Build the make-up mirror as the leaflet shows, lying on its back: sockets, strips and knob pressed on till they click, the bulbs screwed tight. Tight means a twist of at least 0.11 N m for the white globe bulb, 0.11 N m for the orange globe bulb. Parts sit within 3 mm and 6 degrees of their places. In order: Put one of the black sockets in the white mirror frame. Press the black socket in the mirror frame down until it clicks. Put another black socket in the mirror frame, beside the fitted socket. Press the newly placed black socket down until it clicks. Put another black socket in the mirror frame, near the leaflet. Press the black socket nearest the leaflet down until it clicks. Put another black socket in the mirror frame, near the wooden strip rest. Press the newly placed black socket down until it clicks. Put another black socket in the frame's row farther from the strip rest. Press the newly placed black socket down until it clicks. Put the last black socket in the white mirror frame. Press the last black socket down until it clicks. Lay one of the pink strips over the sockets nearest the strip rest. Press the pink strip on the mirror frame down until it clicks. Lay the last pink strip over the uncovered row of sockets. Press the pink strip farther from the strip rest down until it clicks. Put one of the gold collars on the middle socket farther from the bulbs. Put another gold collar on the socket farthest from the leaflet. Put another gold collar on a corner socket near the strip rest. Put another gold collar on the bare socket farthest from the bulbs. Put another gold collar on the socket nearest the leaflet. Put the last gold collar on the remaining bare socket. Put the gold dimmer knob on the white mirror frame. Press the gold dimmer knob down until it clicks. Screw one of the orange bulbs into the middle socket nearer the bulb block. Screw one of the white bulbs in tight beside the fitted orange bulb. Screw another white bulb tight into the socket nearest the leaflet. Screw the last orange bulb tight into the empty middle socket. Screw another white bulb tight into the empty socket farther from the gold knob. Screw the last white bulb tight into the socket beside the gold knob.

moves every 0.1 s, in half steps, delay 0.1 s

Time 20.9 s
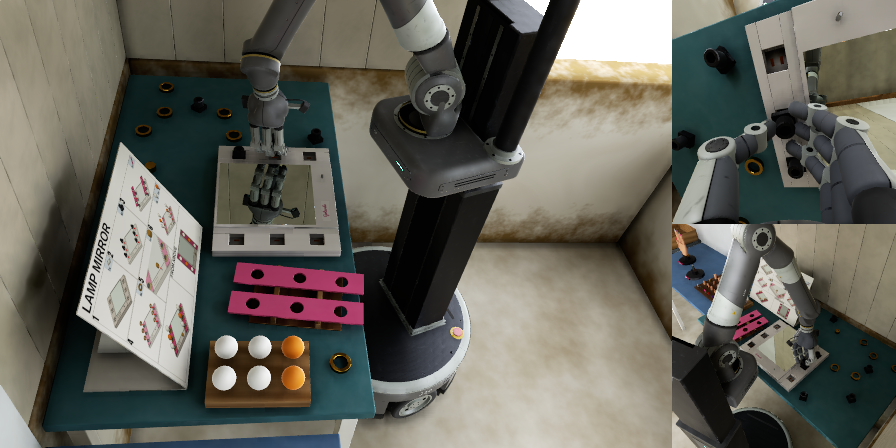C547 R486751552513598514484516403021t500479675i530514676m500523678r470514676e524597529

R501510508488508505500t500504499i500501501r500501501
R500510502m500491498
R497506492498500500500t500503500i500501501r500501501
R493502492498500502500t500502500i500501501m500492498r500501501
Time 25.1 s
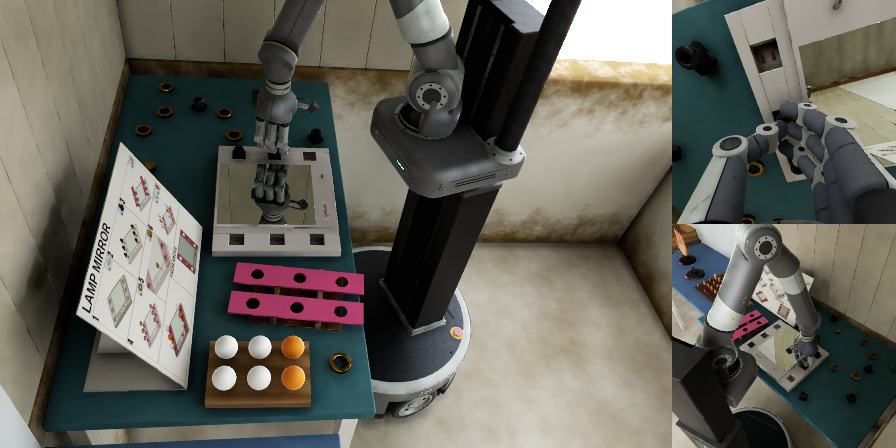C547 R486753553500600501478501402000t500494674i530503676m500512677r470503676e529595542

Rt500509497
hold
hold
R500504496t500506497i500502500m500494499r500502500
R494476500t500494500i500511501m500502500r500511501
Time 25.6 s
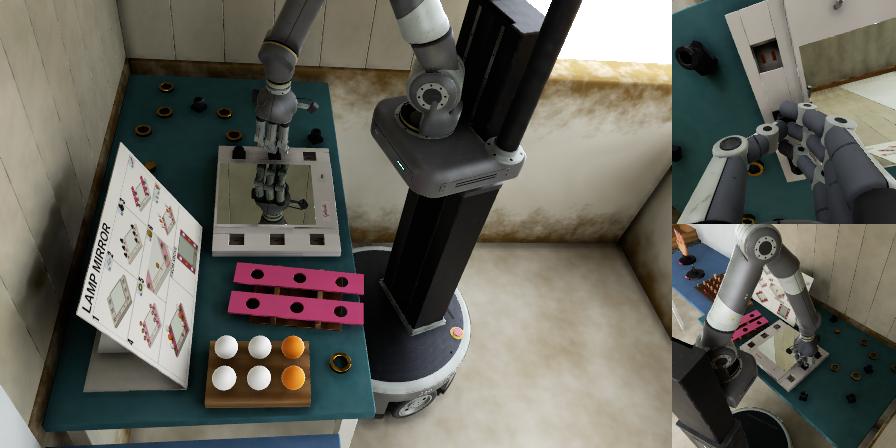C547 R486753553499600501478501402000t500494674i530503676m500512677r470503676e528595542

R473466522t500482501i500521502m500512500r500521502
R451470547500502500500t500478501i500522502m500515500r500522502
R432486564500504500500m500513501
R421498569
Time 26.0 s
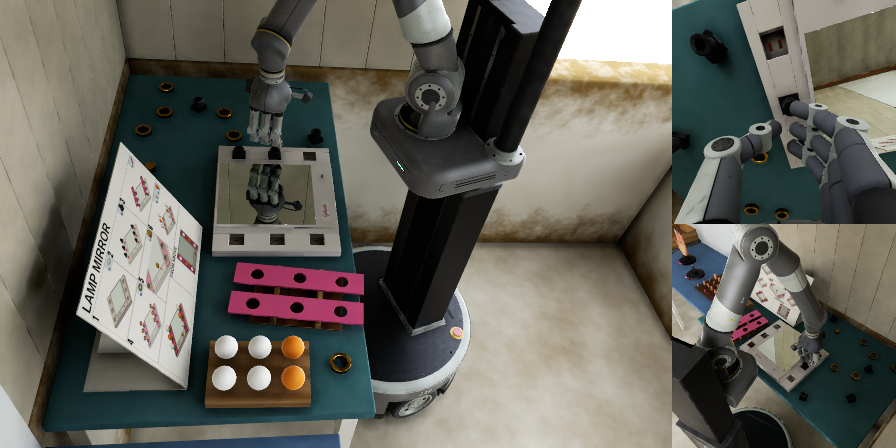C547 R481747558500600500478500403016t500481675i530520678m500520677r470520678e531594544

R421500569500502500500
R423500569
R421500571500502502500
R421500569500504502500
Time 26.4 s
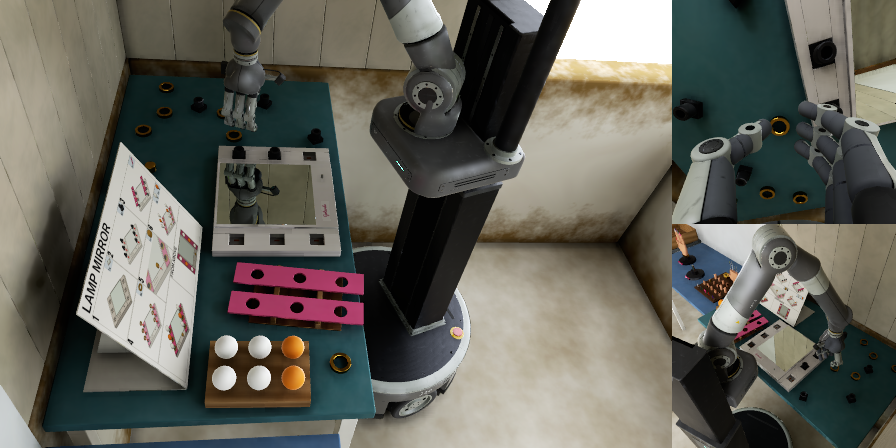C547 R463747573501600500476500403033t500471676i530527678m500527678r470527678e521601551

R423500569
R423502569502502502500
R421502571502504502500
R423502569
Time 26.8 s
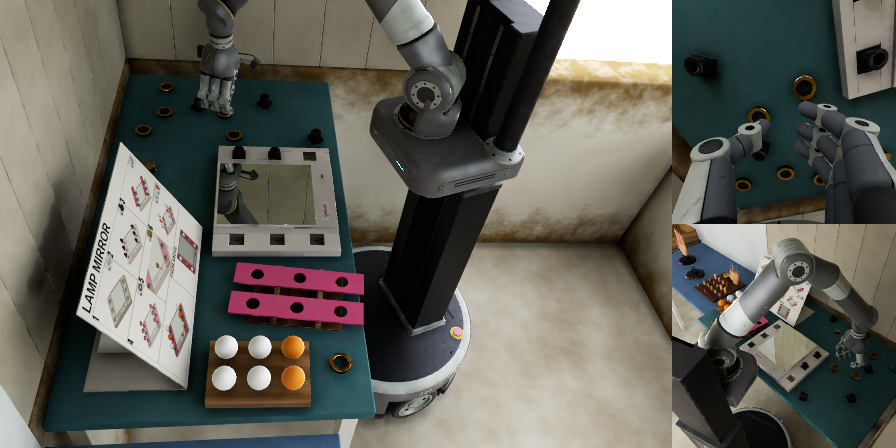C547 R446747589500600500474500404033t500471676i530527678m500527678r470527678e512611559

R428506564500502500500
R438512556
R462520536502502502500
R485526513
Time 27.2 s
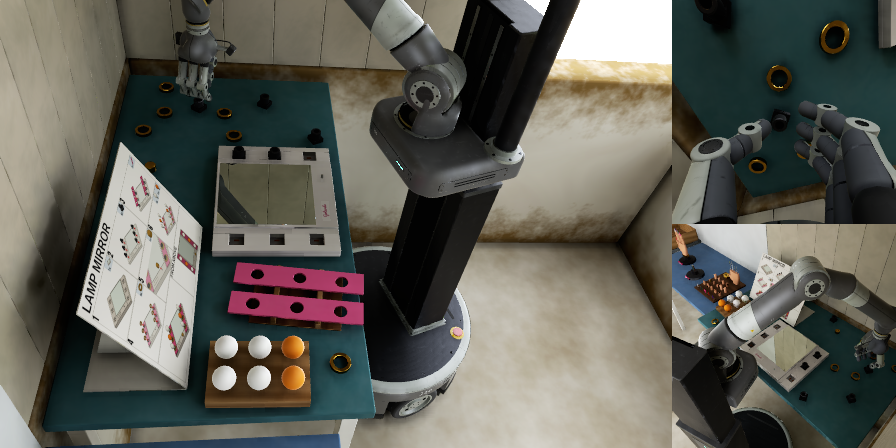C547 R430748603501600499472500404033t500471676i530527678m500527678r470527678e503625567

R498516500
hold
hold
hold
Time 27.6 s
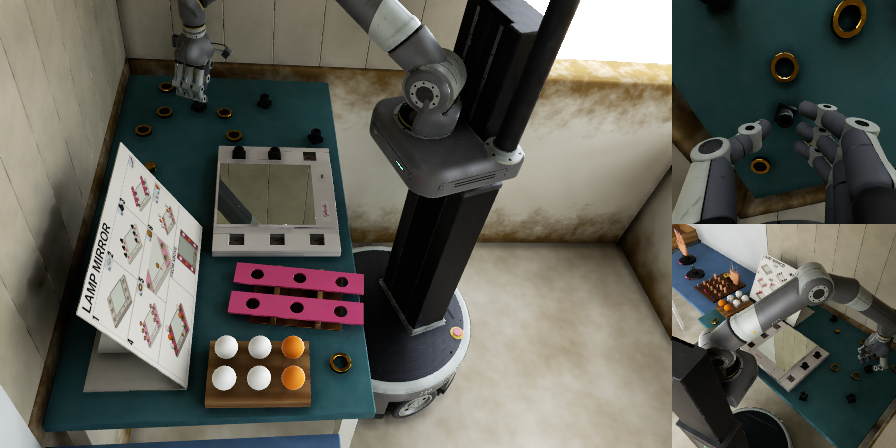C547 R428752605500600500471500404033t500471676i530527678m500527678r470527678e501628568

hold
R500508500
R500516500
R498528498
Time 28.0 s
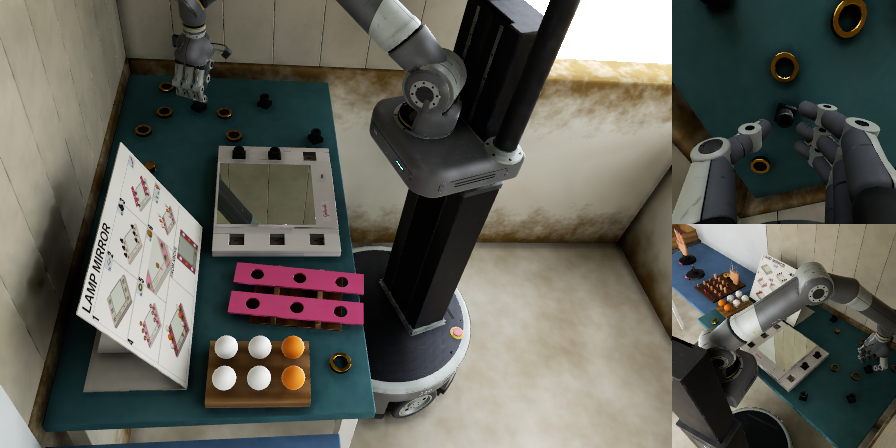C547 R428752605500600500471500404033t500471676i530527678m500527678r470527678e501628568

R498534500
R500528500t500503500i500498500m500498500r500498500e488516497
R500516500i500497500m500497500r500497500
R500506498t500504500i500495500m500495500r500495500
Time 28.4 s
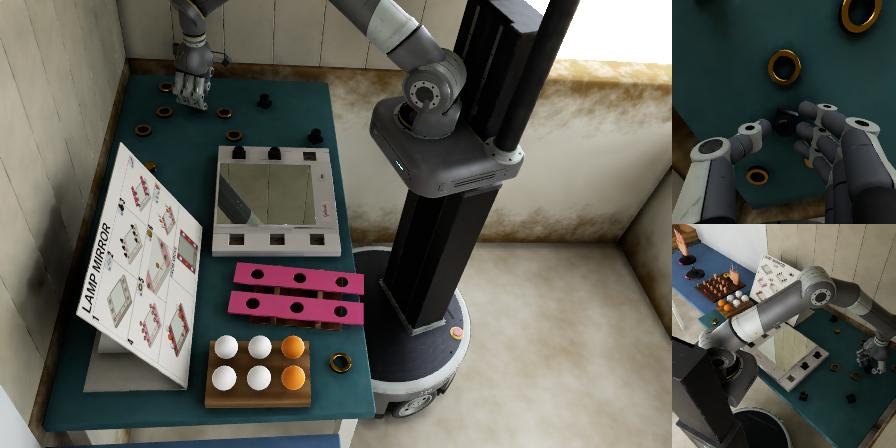C547 R428759605500600500471500404033t500471676i530527678m500527678r470527678e499632568

R500504500t500504500i500495500m500495500r500495500
Rt500504500i500496500m500496500r500496500
Rt500502500i500499500m500499500r500499500
Rt500505498i500498499m500497499r500498499
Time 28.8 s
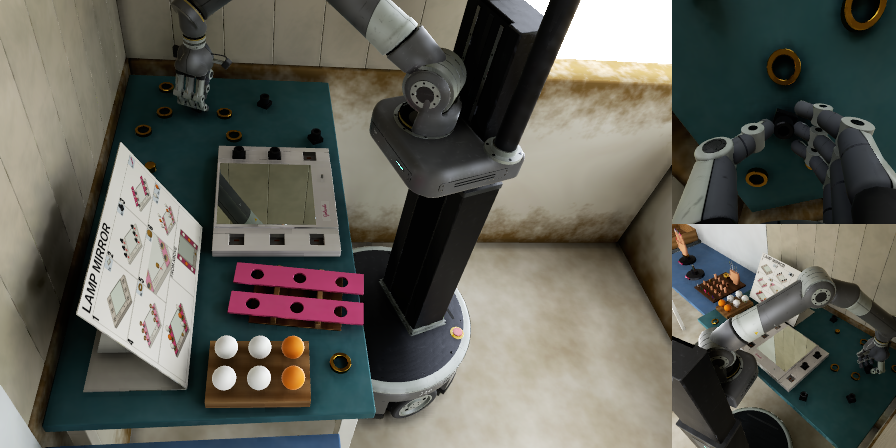C547 R427760605500600500471500404024t500475676i530522678m500522678r470522678e498632568

Rt500509496i500496498m500495498r500496498
R500498500t500510496m500494498
R500486498t500509497i500496499m500493498r500496499
R503474492500502500500m500491498
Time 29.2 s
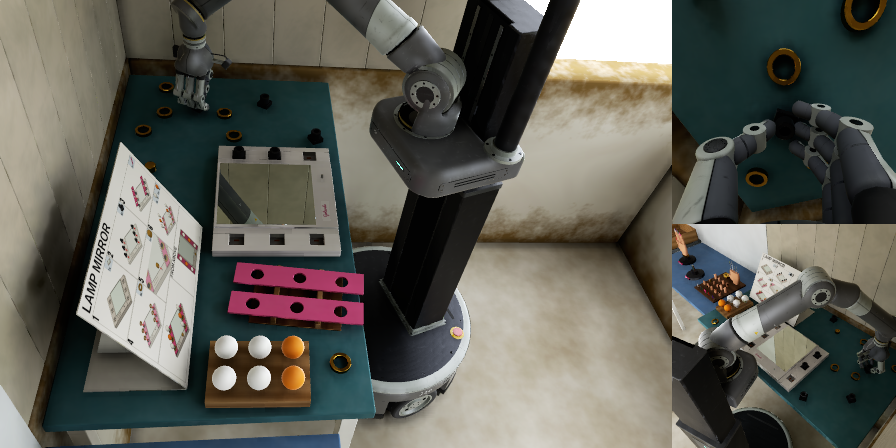C547 R427760605500600500471500404022t500478674i530518676m500523678r470518677e498632568

R512472463502508498500t500506499m500490497
R522476431502514498500i500499500m500489497r500499500
R528482410502518498500i500499500r500499500
R530488404504520496500t500507498
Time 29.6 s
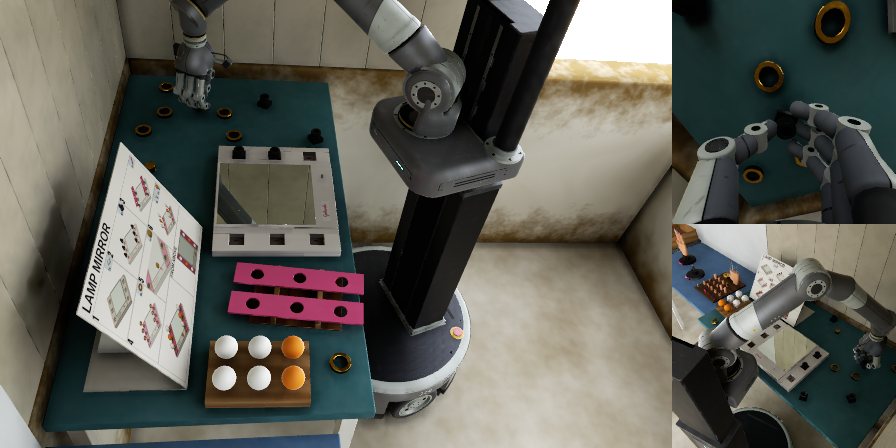C547 R430755597500600501466501406022t500479674i530516676m500524679r470516676e501625562

R530494402504520496500
R530494400504520496500
R532492400504520496500
R532492400502520498500t500506498
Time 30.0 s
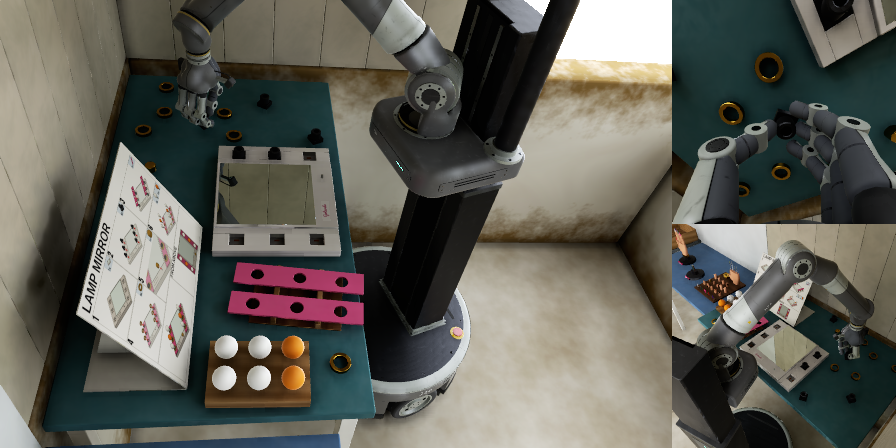C547 R437753575502600504451505413021t500480675i530515676m500524679r470515676e503616548

R532494400502520498500t500505499
R532494402504520496500t500504499
R530492402504520496500
R530492400504518498500i500501501m500491498
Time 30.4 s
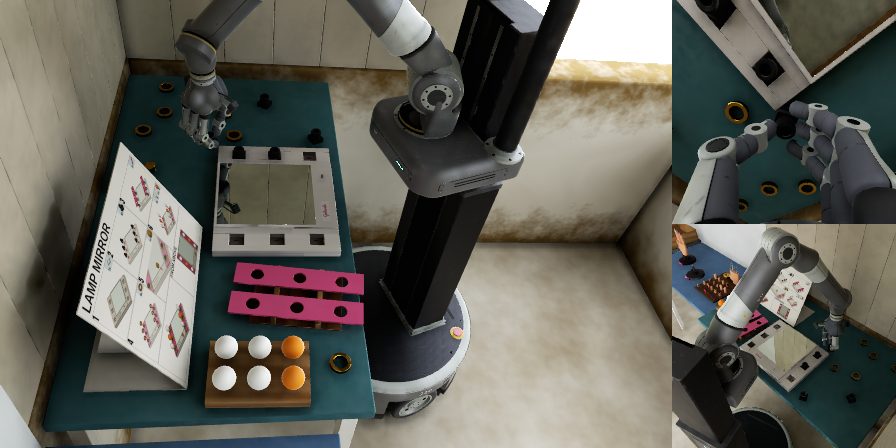C547 R444751553505600506438508422022t500479675i530515676m500524679r470515676e507610533

R530492402504520498500t500504499m500492498r500501501
R532494400504520496500t500503499
R530494400504520496500t500502500r500501501
R530494402504520498500t500501500i500501501m500493498r500501501
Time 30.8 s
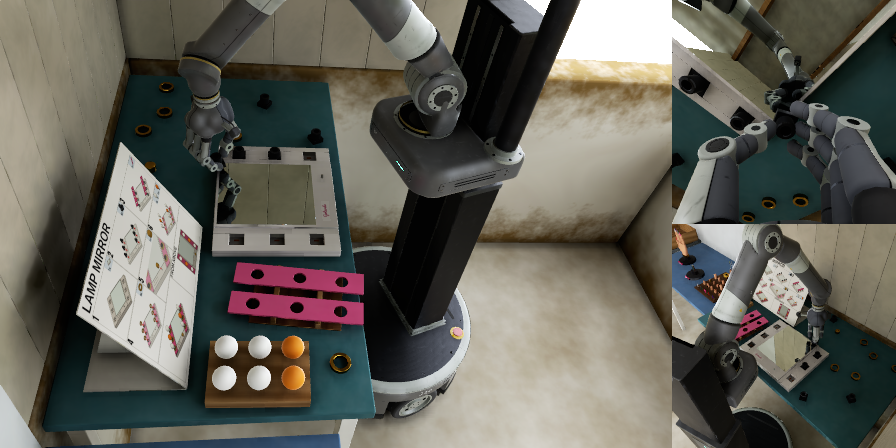C547 R451749530507599509427511432022t500479675i530516677m500524679r470516677e512607519

R532494402504520498500t500501500i500502500m500494498r500502500e526496436
R532492402504520498500i500502500m500495498r500502500e526498438
R530494400506518498500t500501499e526500446
R530494402506518500500m500496499e525502448
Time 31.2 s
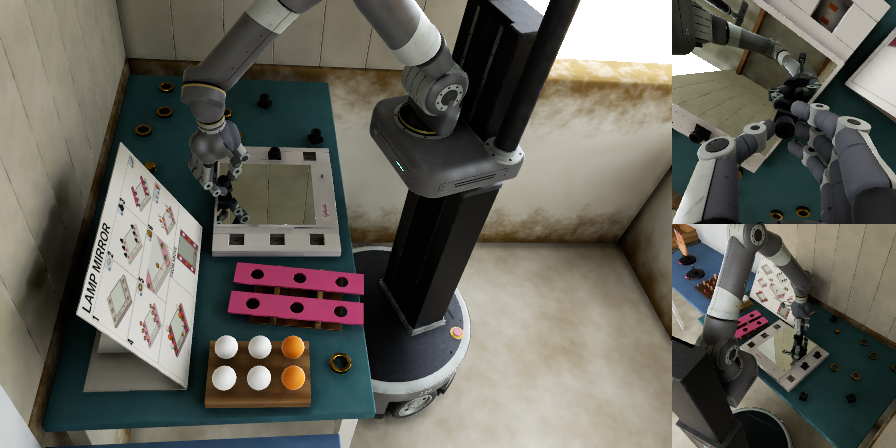C547 R458748508510599511417514445023t500477676i530518677m500523679r470518677e517606505

R530494402504520500500t500503499m500495498
R530494402504520500500t500506498i500499500m500494498r500498500
R530500408504518498500t500509497i500497499m500492497r500497499
R525506419504516498500t500511497i500496499m500491498r500496499
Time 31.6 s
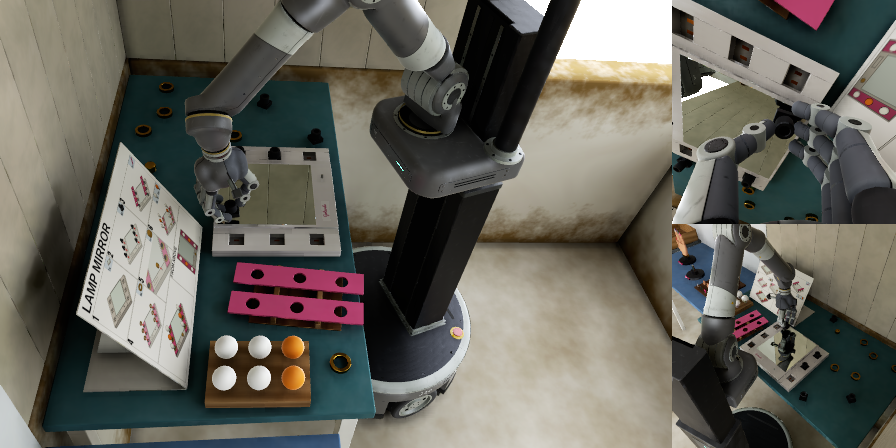C547 R465747486511598514410516459022t500477676i530518677m500522678r470518677e523607494

R515516451502510500500t500509497
R505524482t500507498m500492498r500499500
R500518500t500503499i500501500r500501500
R500506502t500501500i500502501m500492498r500502501
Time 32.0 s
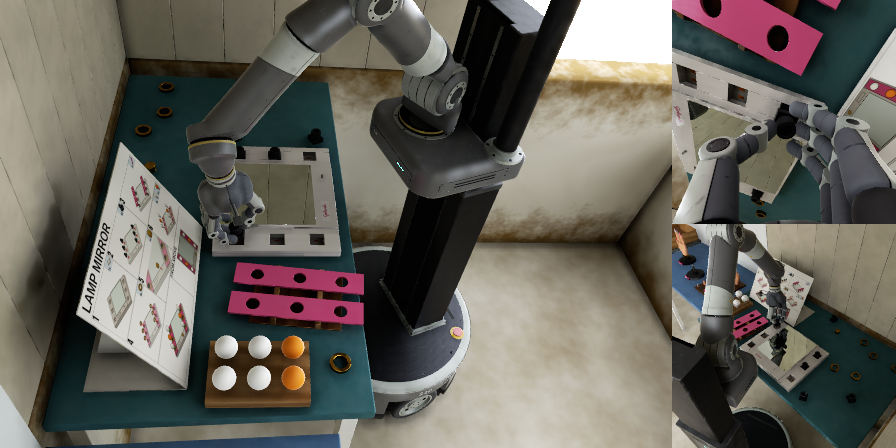C547 R469750474513598516407517467021t500480675i530515676m500524679r470515677e524610487

Ri500503501m500493498
R500500502500500500500t500501500r500502501
Rt500501499m500495498
R500500500r500502500
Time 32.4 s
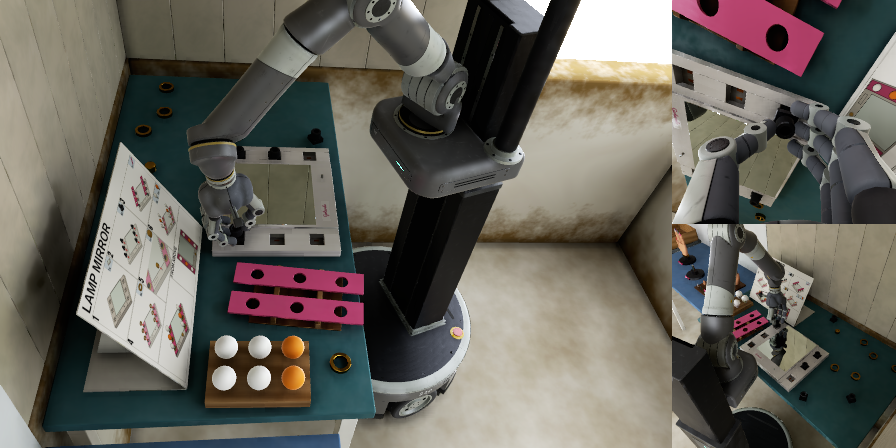C547 R469751475513598515407517467022t500478676i530517677m500523679r470517677e523610487

Rt500501499i500501500
Rm500496499
Rt500504499i500499500m500494498r500499500
R500504500502498506500t500508498i500498500m500493498r500497500
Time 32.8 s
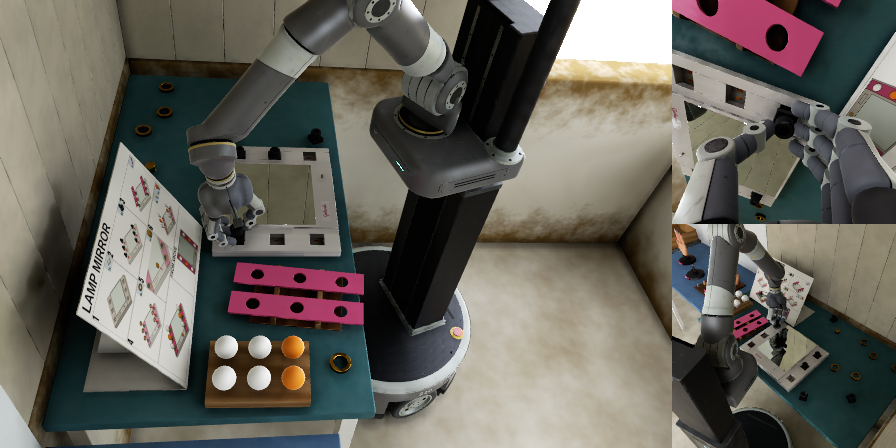C547 R469751475513598515407517467023t500476676i530518677m500523678r470518677e523610487

R502508500501498510500t500511497i500496499m500491497r500496499
R502510500t500509497i500497499
R500508502t500506498i500499500m500492498r500499500
R496506498t500503499i500501500m500493498r500501500
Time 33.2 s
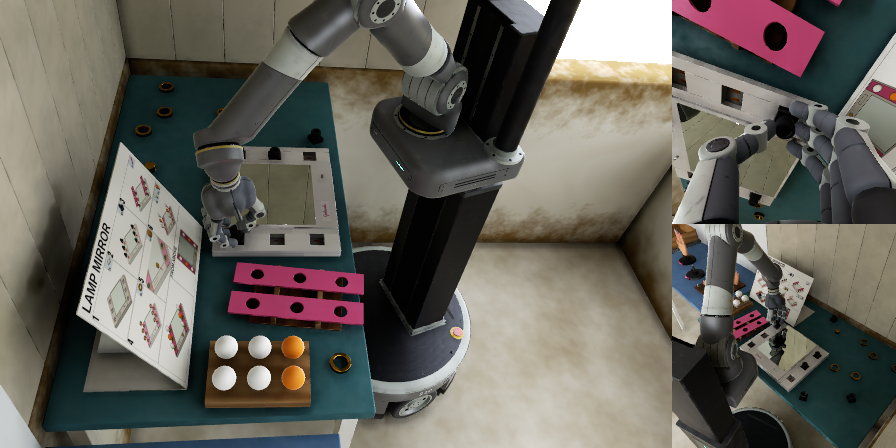C547 R469752475508598516407513466021t500479675i530515677m500523679r470515677e525610485

R494502494498498502500t500502500i500502501r500502501
R498502496492498507500t500501500i500502501
R504504504487500513500t500501500i500502501m500494499r500502501
R505504508485502515500
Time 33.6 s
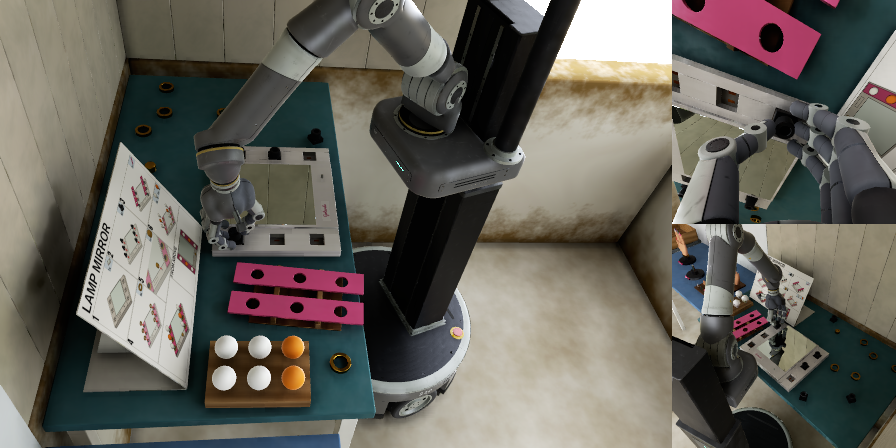C547 R469753474506599513407510465022t500477676i530516677m500523679r470516677e525610486

R505506508485500513500t500501499m500497499r500501500
R506504506487500509500t500501500m500499499
R505504508492500505500t500499500m500501500
Rt500498500i500502500m500502500r500502500
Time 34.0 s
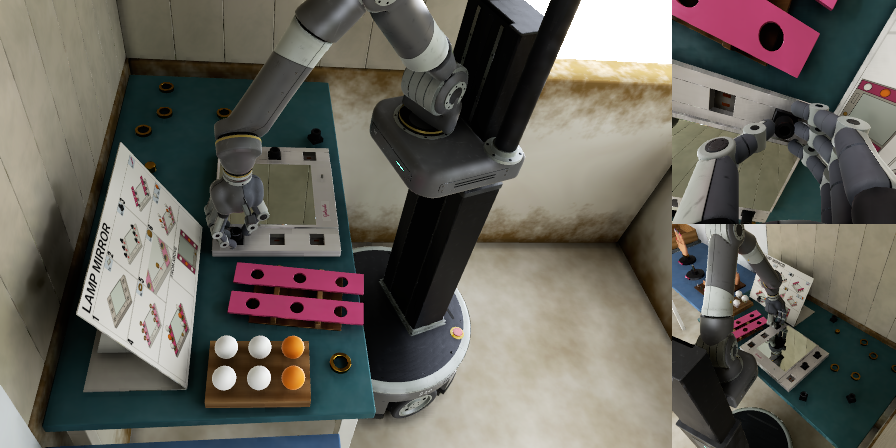C547 R470754475496600503406497465023t500477676i530517678m500523679r470517678e527605492

hold
hold
hold
hold
Rt500496500i500506500m500504500r500506500
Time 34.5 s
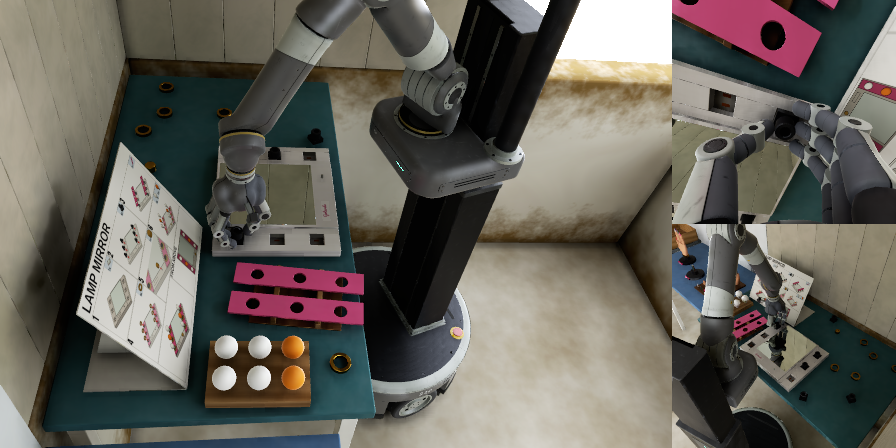C547 R470755476495600501407496465027t500475676i530519678m500525679r470519678e526604493

R500496500i500507500m500503499r500507500
R498488500498500496500m500501499
R496482500497500492500t500505499i500496500m500494499r500496500
R498478500499500492500t500506500i500495500m500495500r500496500
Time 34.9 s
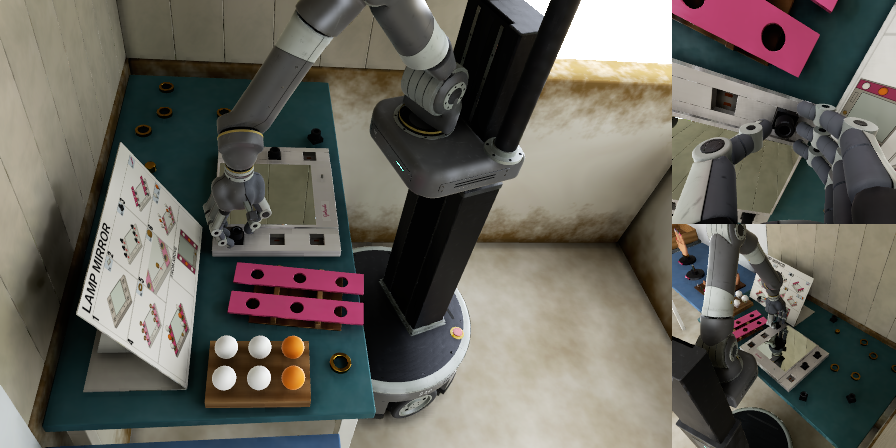C547 R470753476497600501406498465032t500472676i530525678m500527678r470525678e526604494

R500478498m500495500r500496500
R500482498t500505500i500495500m500496500r500495500
R500490500t500505500i500495500m500495500
R500494502t500505500m500495500r500495500
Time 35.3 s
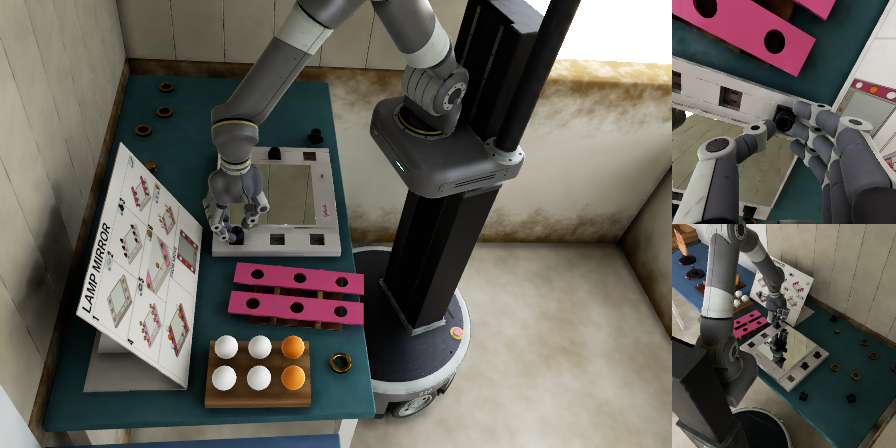C547 R470749476500600500406500465020t500478676i530519678m500521678r470519678e527602496

Rt500505500i500495500m500495500r500495500
Rt500505500i500495500m500495500r500495500
R500502500t500505500i500495500m500495500r500495500
R500504500t500505500i500495500m500495500r500495500
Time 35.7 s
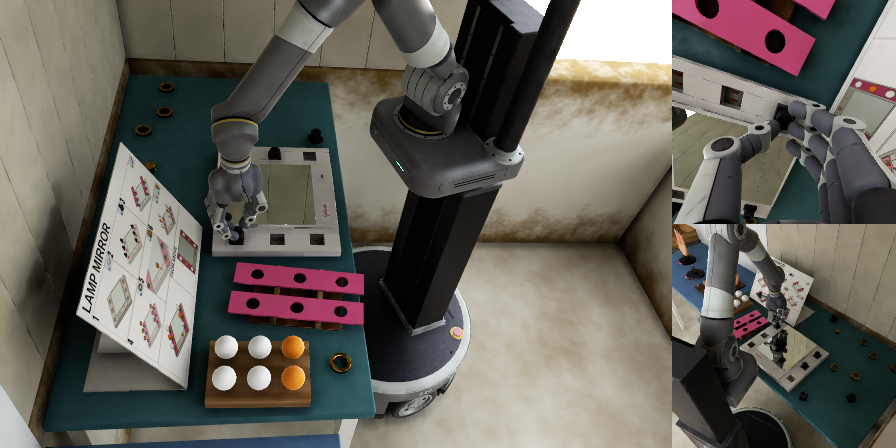C547 R470748476500600500406500465008t500484676i530513678m500515678r470514678e528602497

R500506500t500505500i500495500m500495500r500495500
R500512500t500505500i500495500m500495500r500495500
R500516500t500502500i500499500m500498500r500499500
R500518500t500504498i500498499m500498499r500498499
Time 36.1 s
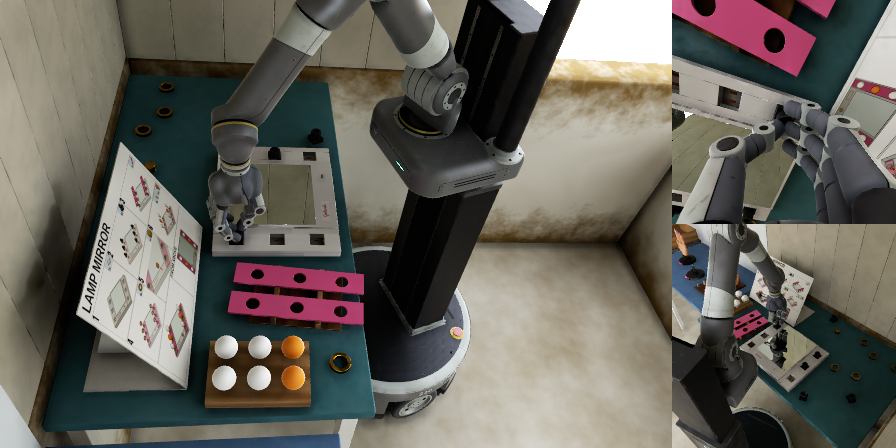C547 R469750476500600500406500465000t500489676i530508678m500510678r470508678e527603496

R502522500t500508497i500496499m500496499r500496499
R502524502t500511495i500494498m500493498r500494498
R502530502
R500536504t500510496
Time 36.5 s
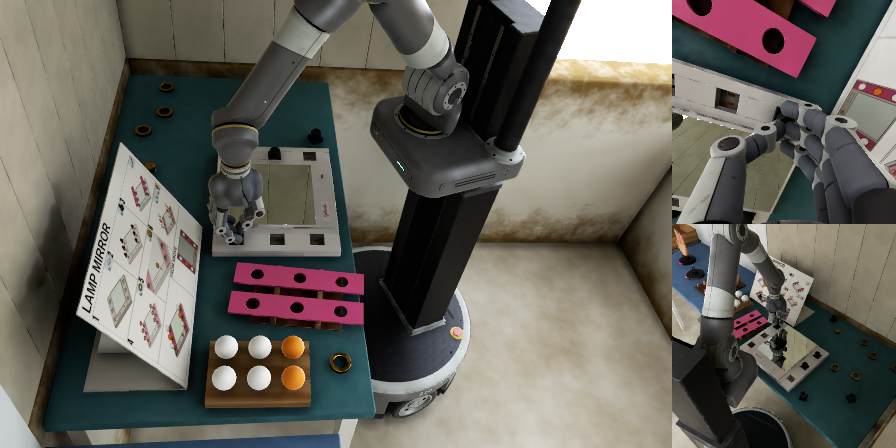C547 R470752475500600500406499465000t500491675i530504677m500510677r470504677e526604496

R498540504
R498540504
hold
hold
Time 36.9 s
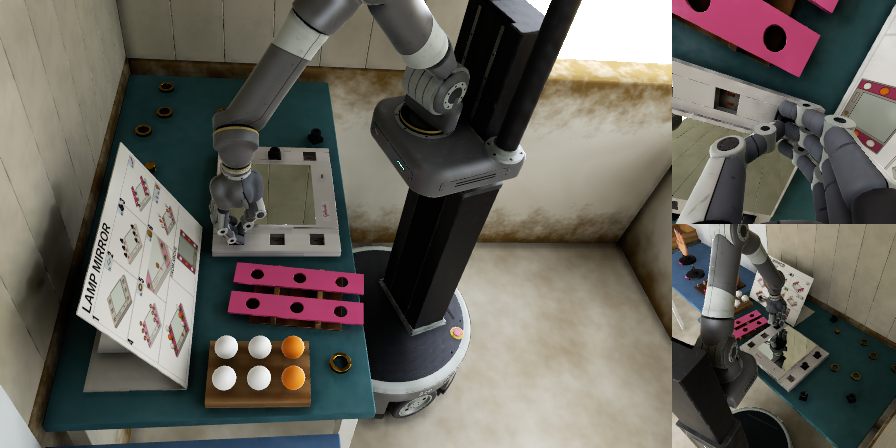C547 R470753476500600500406500465000t500491674i530502676m500508676r470503676e525605495

R496502500t500507497i500502500m500498500r500502500
R494474506502498500500t500496499i500511501m500506501r500511501
R482464535502490506500t500484501i500522502m500515501r500521502
R473470570503482510500t500480502i500523502m500517501r500522502
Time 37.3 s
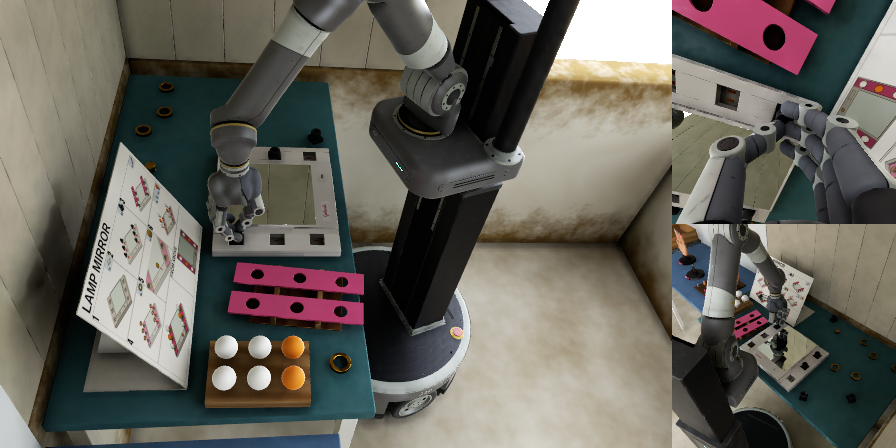C547 R469750477499600500407500463000t500490674i530507676m500512677r470508676e526603496

R464486592505476512500t500483502r500516501
R456498595505474512500
R448500593507468510500
R440500586509462511500
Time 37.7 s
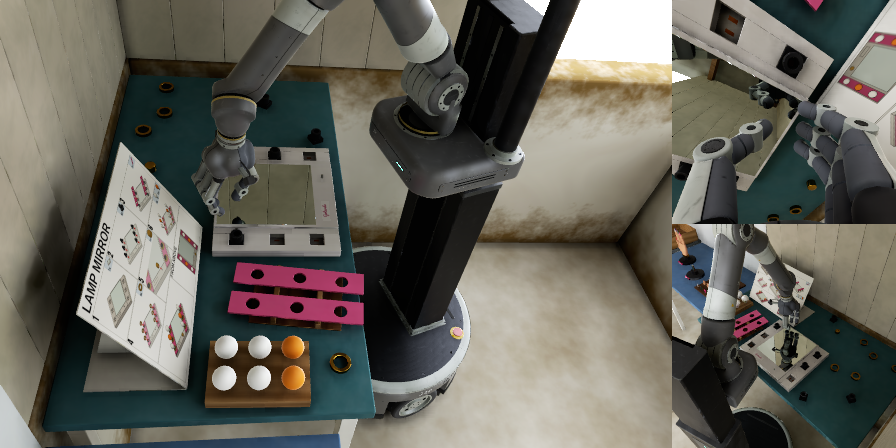C547 R460747497490599503416493446032t500472676i530527678m500527678r470527678e526600505

R427500570509456509500
R416500553510450505500
R412502536510448503500
R410500522510448501500
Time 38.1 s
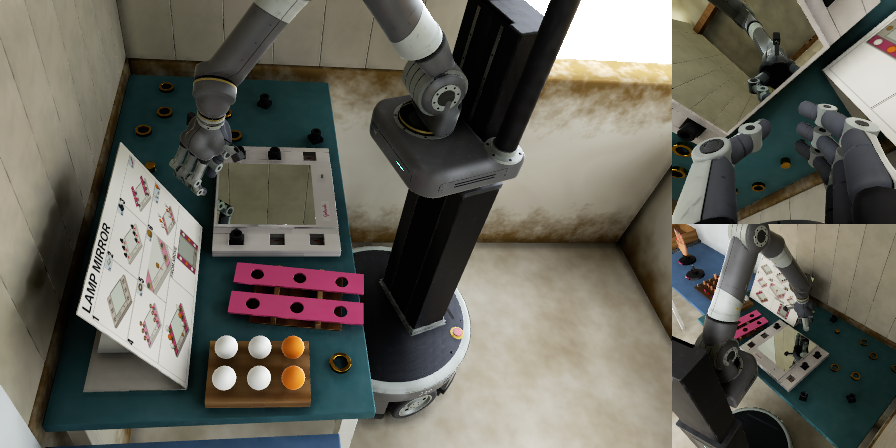C547 R443747511484599505441494419034t500471676i530527678m500528678r470527678e518602514

R411500512510448499500
R411500506508448499500
R412500504508448499500
R412500504508448499500
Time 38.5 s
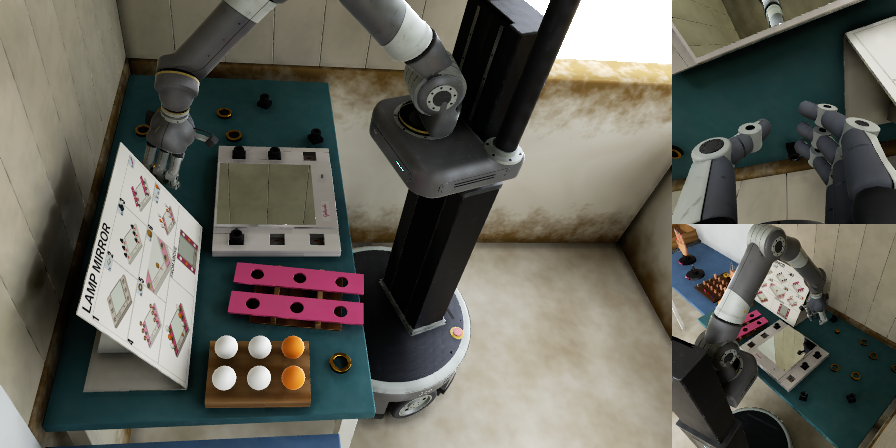C547 R423747514484599505478501402034t500471676i530527678m500528678r470527678e507611521

R412500502508448499500e455550513
R412502502508448501500
R416504505508450501500
R424510505508456499500
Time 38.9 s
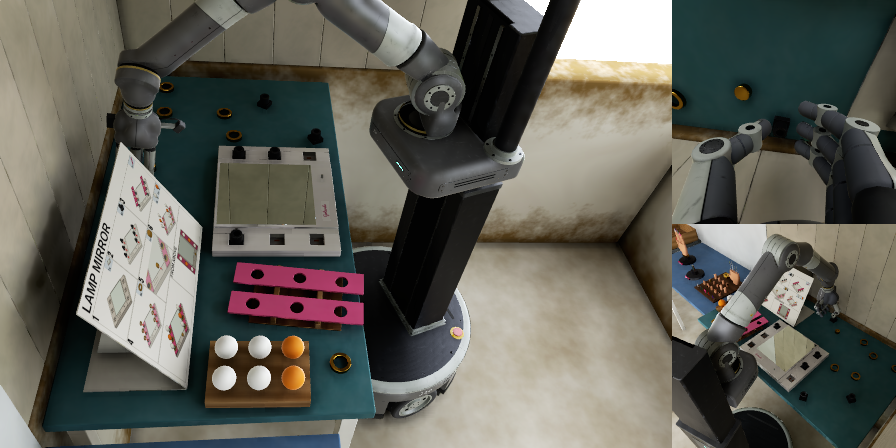C547 R403747515483599505519508402034t500471676i530527678m500528678r470527678e497622524

R452520503506472500500
R482528499502488502500
R498518500
hold
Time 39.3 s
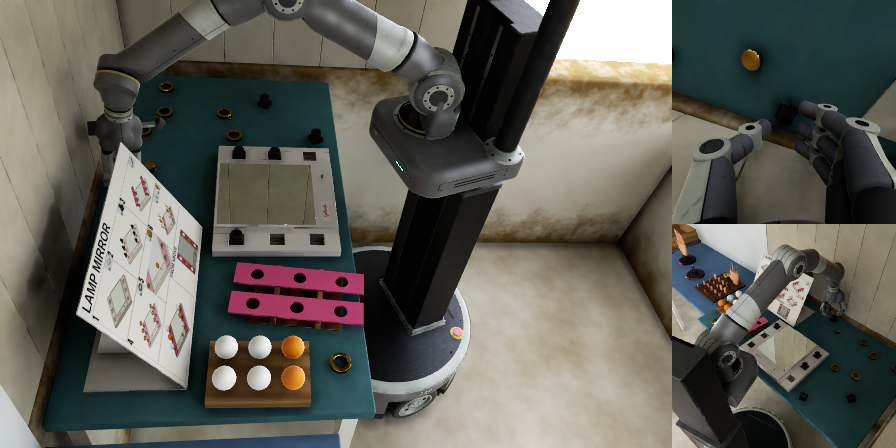C547 R394752515483598505536511407034t500471676i530527678m500528678r470527678e490633526

hold
hold
hold
R500506500496496502500
R500514502492492503500
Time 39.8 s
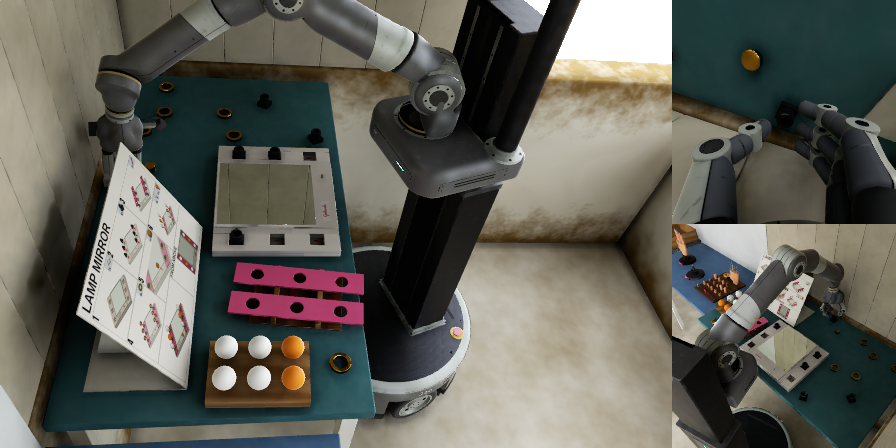C547 R394752516483598505536511407034t500471676i530527678m500528678r470527678e490633526

R498524504492492503500
R494532502492492505500t500501500m500499500
R494528500494494504500t500504499i500498500m500497500r500499500
R498518500t500504500i500496500m500496500r500497500
